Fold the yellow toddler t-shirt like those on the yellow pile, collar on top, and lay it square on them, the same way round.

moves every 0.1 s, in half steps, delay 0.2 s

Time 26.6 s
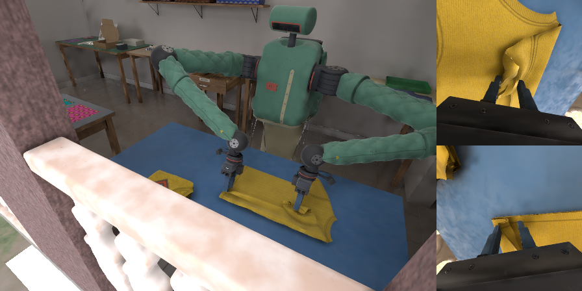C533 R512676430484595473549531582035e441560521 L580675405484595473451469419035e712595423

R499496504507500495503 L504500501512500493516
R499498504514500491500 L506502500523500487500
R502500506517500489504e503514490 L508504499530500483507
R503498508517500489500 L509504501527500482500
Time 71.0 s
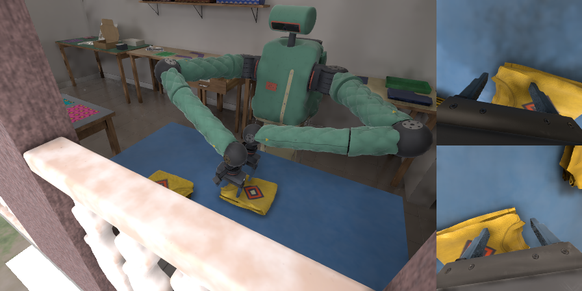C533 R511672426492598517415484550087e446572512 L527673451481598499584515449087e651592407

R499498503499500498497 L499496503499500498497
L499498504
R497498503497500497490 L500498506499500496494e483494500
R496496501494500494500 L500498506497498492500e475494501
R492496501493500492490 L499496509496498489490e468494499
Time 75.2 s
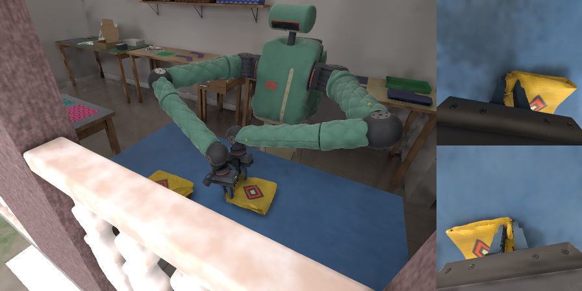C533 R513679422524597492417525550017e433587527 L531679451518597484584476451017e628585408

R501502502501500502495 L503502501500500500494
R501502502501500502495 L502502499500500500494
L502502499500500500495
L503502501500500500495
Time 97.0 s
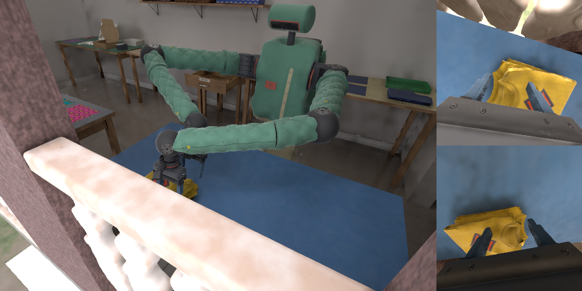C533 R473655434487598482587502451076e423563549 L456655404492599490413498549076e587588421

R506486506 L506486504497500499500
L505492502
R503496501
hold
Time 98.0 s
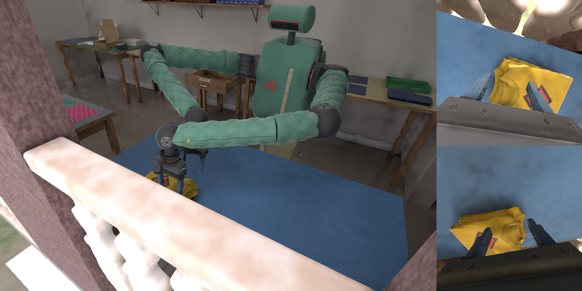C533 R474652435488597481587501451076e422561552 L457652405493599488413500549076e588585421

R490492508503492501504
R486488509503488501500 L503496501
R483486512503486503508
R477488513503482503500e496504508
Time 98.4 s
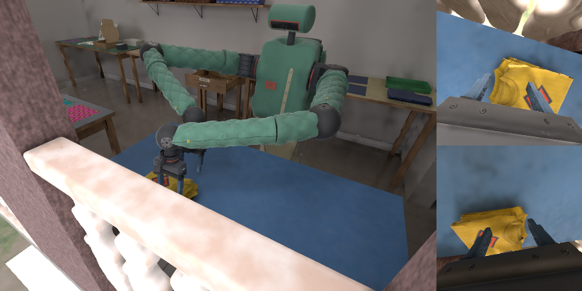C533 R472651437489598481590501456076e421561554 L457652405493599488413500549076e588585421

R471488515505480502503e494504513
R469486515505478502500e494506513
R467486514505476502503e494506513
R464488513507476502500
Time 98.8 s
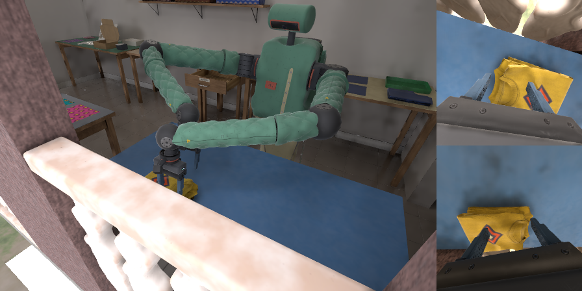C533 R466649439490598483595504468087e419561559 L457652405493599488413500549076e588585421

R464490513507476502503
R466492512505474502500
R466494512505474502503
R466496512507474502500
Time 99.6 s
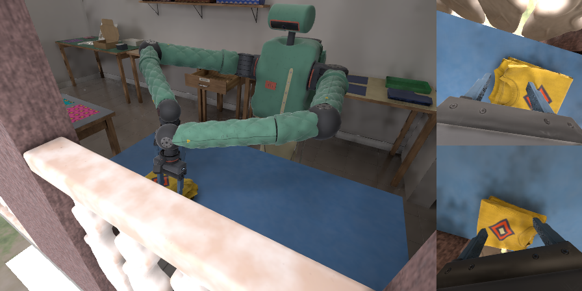C533 R450647444494599489599507507096e416562568 L457652405493599488413500549076e588585421

R453504504506468500503
R450506503506468500500
R452506503506468500500
R452508503508468499500
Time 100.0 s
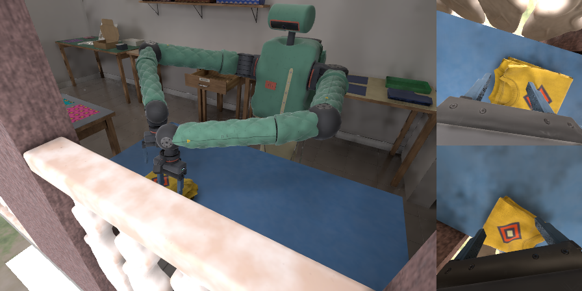C533 R439649445496600492595506531104e415564571 L457652405493599488413500549076e588585421

R451508501506468500504e503518478
R455510499506468500500e503516480
R460510500504470499500e503522473
R465512498504472499500e504520475
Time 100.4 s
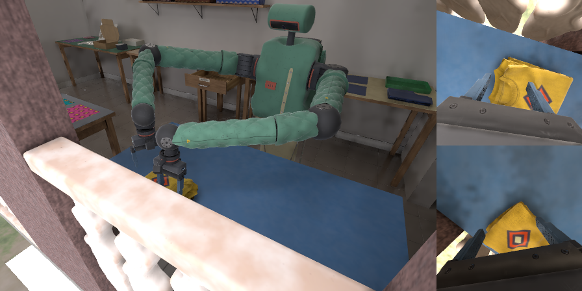C533 R428651445499600497585503553108e414566571 L457652405493599488413500549076e588585421

R470512498502474499500e503524473
R480514497503478501500e504524475
R484514497501480502500e504522475
R490516497500482500500
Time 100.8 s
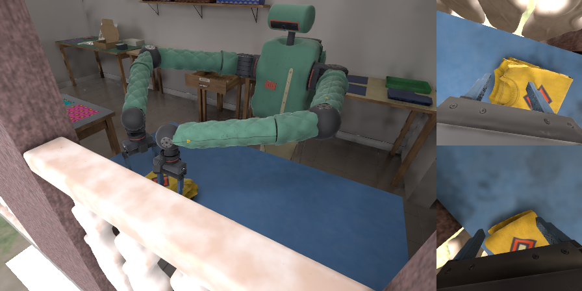C533 R420655445500600499572500569108e414569570 L457652405493599488413500549076e588585421

R493520498500482500500
R493524498500484500500
R492524496500486500500
R495528498500488500500
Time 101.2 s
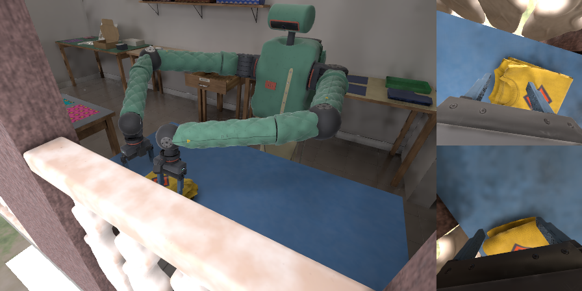C533 R418659444500600500562500579108e414572568 L457652405493599488413500549076e588585421

R499530498501490502500
R500526500499492503500e506518475
R500522500498492501500
R501518502
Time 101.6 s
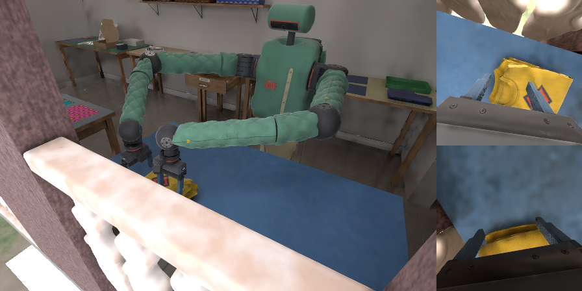C533 R416666443500600500555500584108e414575567 L457652405493599488413500549076e588585421

R501514502500496500500
R502508499
R502504499
hold
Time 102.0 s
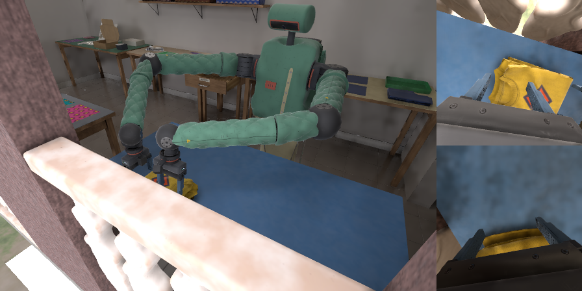C533 R416671444500600500551500586108e414577566 L457652405493599488413500549076e588585421

hold
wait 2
R504496501
R506496500
R510496498
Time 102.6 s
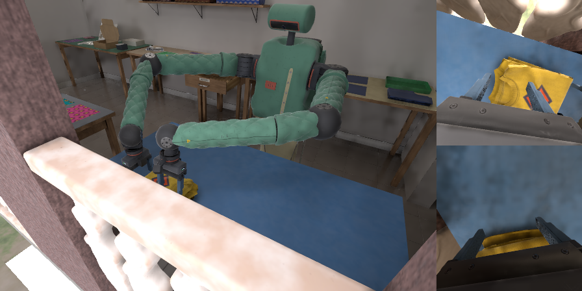C533 R416671443500600500551500586108e414577566 L457652405493599488413500549076e588585421

R511496496
R514496493
R516496492
R517496494
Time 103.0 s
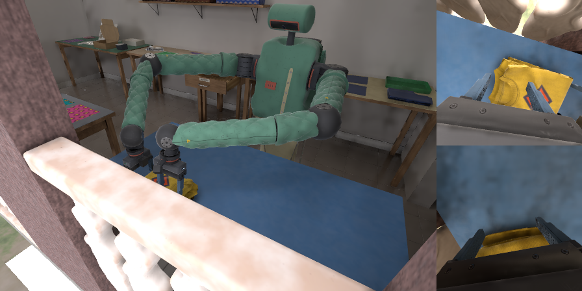C533 R417671443500600500551500586108e415578565 L457652405493599488413500549076e588585421

R517496494
R516496492
R516496492
R516496492
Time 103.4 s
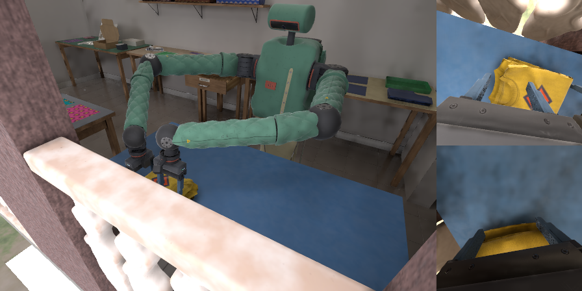C533 R420671441500600500551500586108e415578563 L457652405493599488413500549076e588585421

R513496495
R509496497e508504476
R506496500
hold
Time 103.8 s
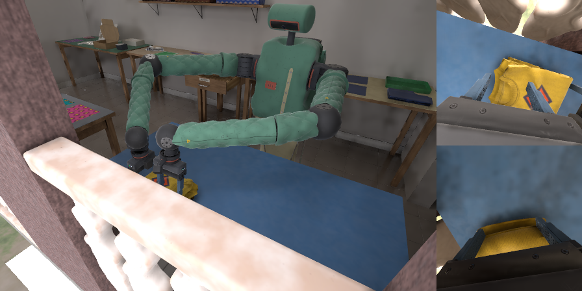C533 R423671439500600500551500586108e416578562 L457652405493599488413500549076e588585421

R504496501
hold
hold
hold
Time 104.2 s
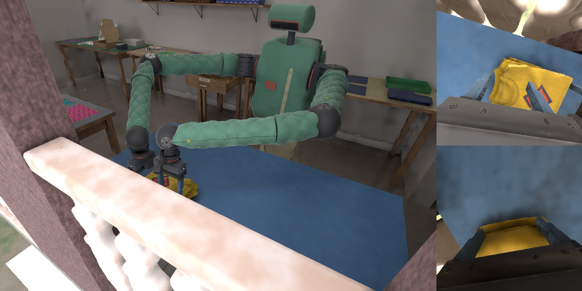C533 R423671439500600500551500586108e416577561 L457652405493599488413500549076e588585421

hold
R501496502
R499496503
R496496506
R492494507
R489490510
R489488510
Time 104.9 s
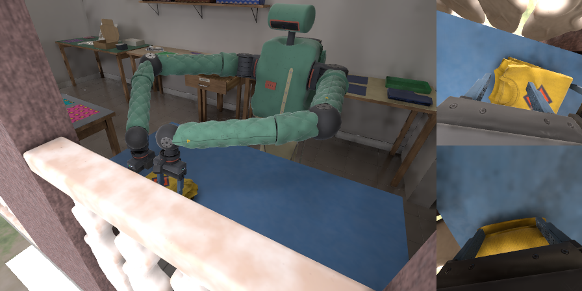C533 R423671439500600500551500586108e416577561 L457652405493599488413500549076e588585421

R491486510
R495482508
R498476507500502500500
R504472505500506500500
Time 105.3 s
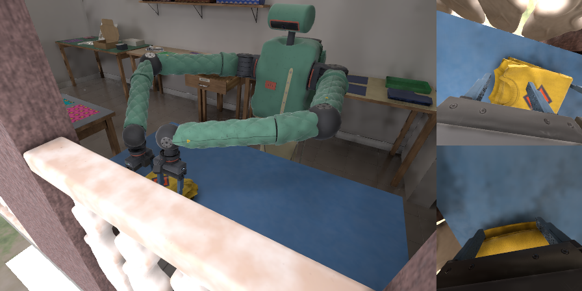C533 R420670441500600500551500586108e415577564 L457652405493599488413500549076e588585421

R508464504500512500500
R510458505500516500495e505490485
R511456507500520500500e505486490
R511458507500524500492
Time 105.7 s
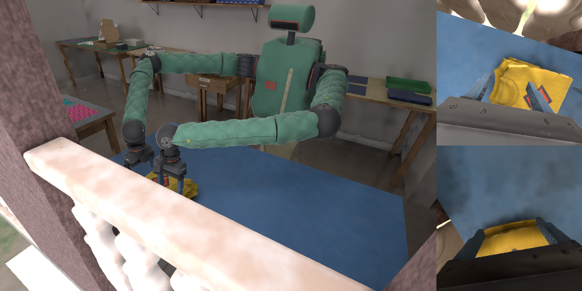C533 R420664442500600499555500583108e415575566 L457652405493599488413500549076e588585421

R513466506500524500500
R515472507500524500497
R519480506500524500500
R521486505500526500496
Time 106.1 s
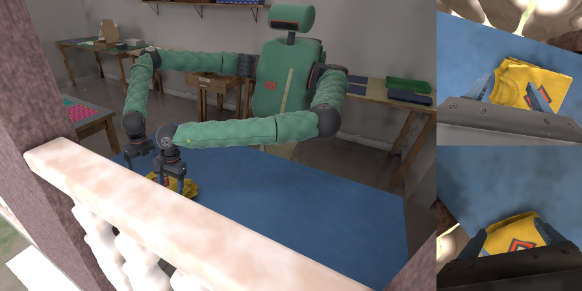C533 R422656443500600499568500573100e415570568 L457652405493599488413500549076e588585421

R529488504499528503500e505496485
R538488505497530503496e505494485
R544486503494532502500e504496488
R548490504494534502496
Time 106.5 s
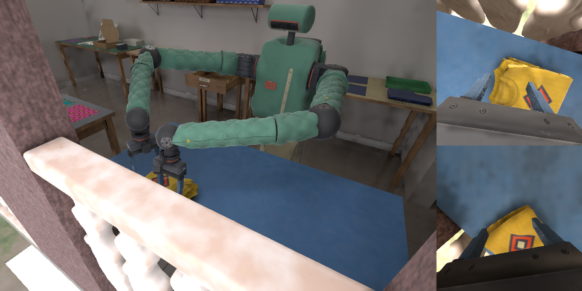C533 R426654444500600499581501558093e415568569 L457652405493599488413500549076e588585421

R551490501494536502500
R553490500492536501496
R552492498492536501500
R552494496492534501497e508498474
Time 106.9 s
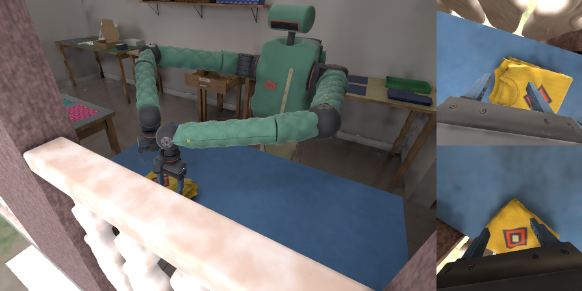C533 R435652445497600495593505536085e415566569 L457652405493599488413500549076e588585421

R552494492494534500500e509496471
R550492492493532498496e509498471 L503498501500500500497
R543496491493530498500
R539496486494530500497 L500500500503500501500
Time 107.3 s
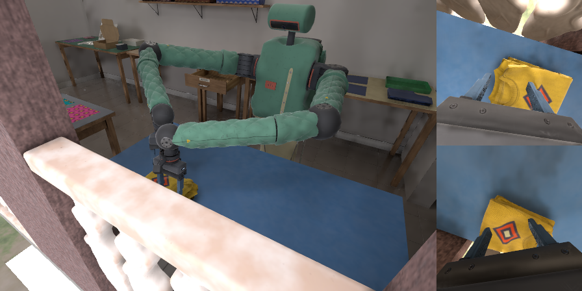C533 R446651444494599490599507510078e416563567 L457652405493599488413500549076e588585421

R539498484496528499500 L500502500
R538500482497526499497 L500506500504502501495
R537504480497526499500 L499506498505502502500
R539508479498528501496e519502448 L497506499505502502497
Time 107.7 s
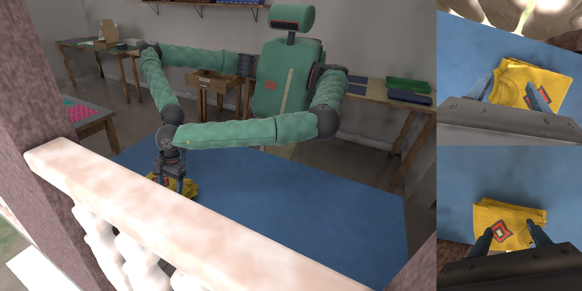C533 R455651441492599487599506487071e418562563 L457653405493599489413499549073e587586421

R539512479498528501500 L497508499
R539512479497526503500 L498510501505502502497
R536516481497524503500 L499510498505502502500
R534518481499520503496 L499510498505502502500
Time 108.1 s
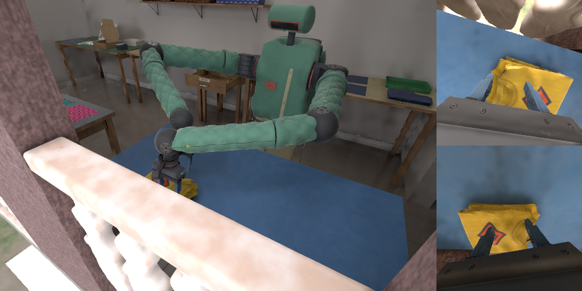C533 R463653436490599488594506467064e421561555 L455655404492599493414497550065e587588421

R527518486499518503500 L498510501505500502500
R522516490499514504500 L498510501503500503500
R514514493501508504500 L500510500503502503500
R511514496501504502500e512512470 L503510501
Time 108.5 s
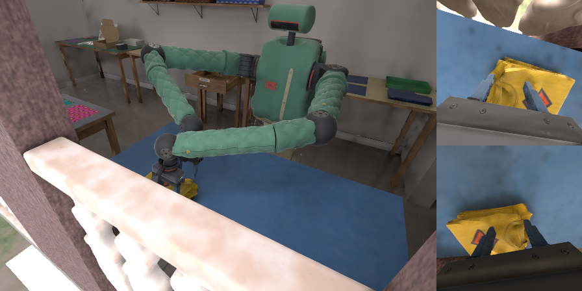C533 R469658432486598488588507452060e424562547 L455659404490599497414493551062e586591421

R506514500501502502500 L503512501503500501500
R503514501 L503514501
R500516500501500502500 L502514499503500501500
R502516499501500504500 L502514499
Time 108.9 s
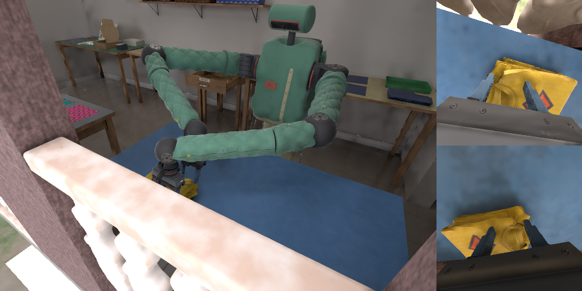C533 R471661431483598490585509448060e426563543 L454661404489599499415491551062e586594421

R504516499 L503516501501500502500
R503514501503500501500 L503518501501500504500e482520509
R501514502 L503516501
R502512499503500501500 L503512501503500501500
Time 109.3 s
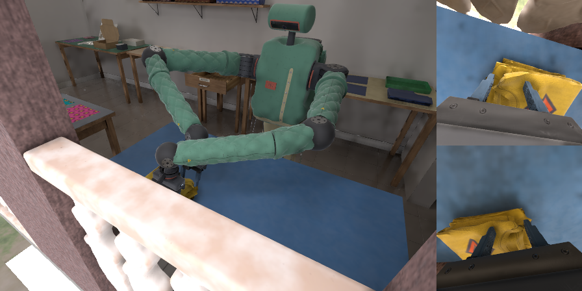C533 R471666430482598491585511449060e427565541 L454666403488599500415490551062e586597422

R502508499 L503510503
R503506501 L503508501
R503504501 L503506501
R503504501 L503506501
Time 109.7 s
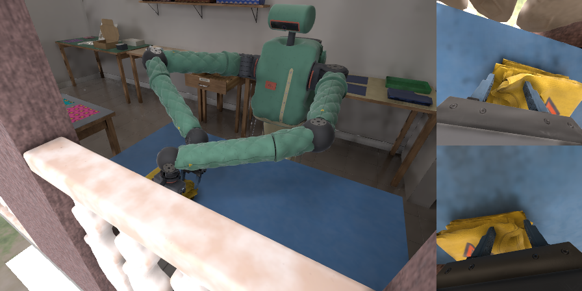C533 R470669430481598492585512449060e427566539 L454669403487599502415488551062e587598422

hold
hold
hold
hold
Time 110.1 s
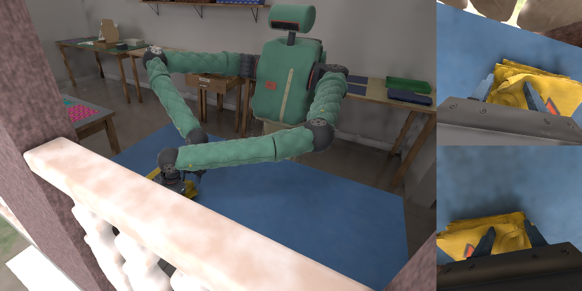C533 R471669431481598492585512449060e427567539 L454670403487599502415488551062e586599422

R499500503501502502490 L499502503501500502491
R497500503503502503490e507506485 L497502503501500504484
R495500504503500503490e509500484 L496502506502500506500
R493500505502500506490e509502484 L497502503502500506490
R494500506503500508490e507508485 L498502505504500505490
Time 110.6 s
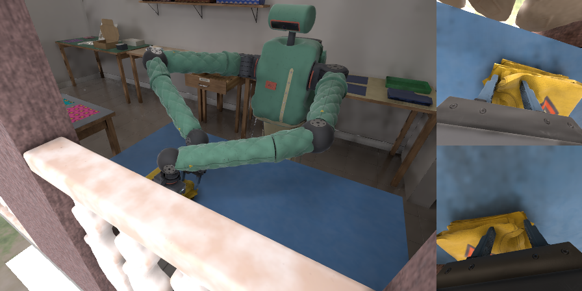C533 R470669431480598493584514448057e428566538 L453670404485599503415486551047e587599422

R494500506505500507490 L497502503504500505493
R494500506505500507490 L496502506502500506500
R494500506505502507490 L498502505502500506493
R493500505505502507490 L496502506504500505500
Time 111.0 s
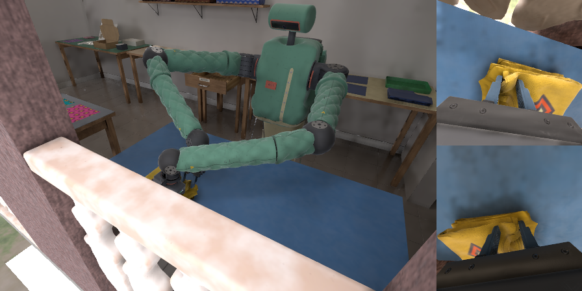C533 R469669432476597496584518449040e428565537 L452670405481598506416481551031e587601421

R493500505502500506490 L497502503503500503492
R493500505501500504493 L496502506501500502500
R494500506 L496502506
hold
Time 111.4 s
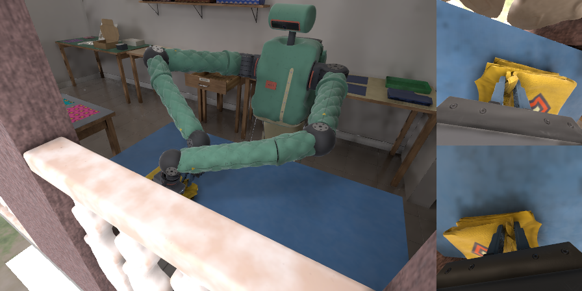C533 R467669433472596498583523449021e429564536 L450669406477597508417476550018e588602421

hold
R499502503500500500492 L501504502500500500491
R499502503500500500492 L501504502500500500491
R501504502500500500494 L503504501498500501494
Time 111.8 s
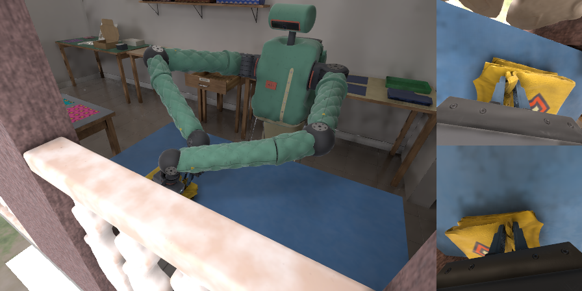C533 R467669433471596499582524449017e429563536 L450669406477597508417476550017e588602421

R500504500500500500494 L502504499498500501494
R500504500500500500494 L502506499500500500494
L503506501500500500495
L503506501500500500495
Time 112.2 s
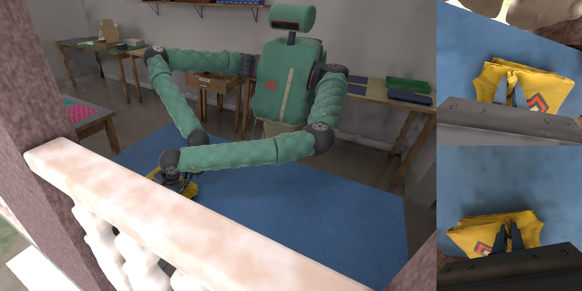C533 R466668433471596499582524449007e429563537 L450669406476597508417476550010e588602421

L503506501499500498495
hold
hold
hold
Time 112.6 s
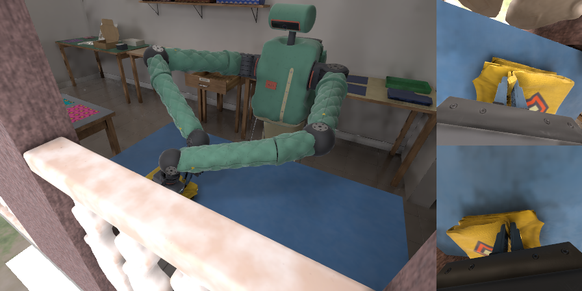C533 R466668433471596499582524449007e429563537 L450669406476597508417476550010e588603421

R501506502
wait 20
L502506499
hold
hold
hold
hold
hold
hold
hold
hold
hold
R501504502 L503504501
R501502502 L503502501
R501496502 L502496499
R501490502 L502490499
R501486502501500502500 L503486501499500503500
R503482501 L504482501
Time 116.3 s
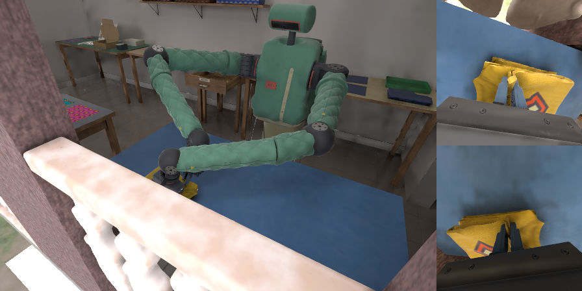C533 R466668433471596499582524449007e429563537 L450668406477597508417476550009e588602421

R505480502501500504500 L506480500501500504500
R505478502e511496483 L504478501
R508480499501500504500 L508480497501500504500
R510482498504502505500 L509482495502502506500
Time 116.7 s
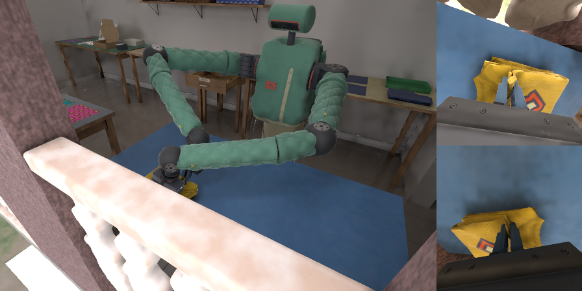C533 R466665433470595499582525449007e429561537 L450666406475597508417474550009e589601421

R511488500504502505500 L511486494504502505500
R513488500501500504500 L511488494503500503500
R509492501501500504500 L508490497501500504500
R506494500 L506492498e491508505
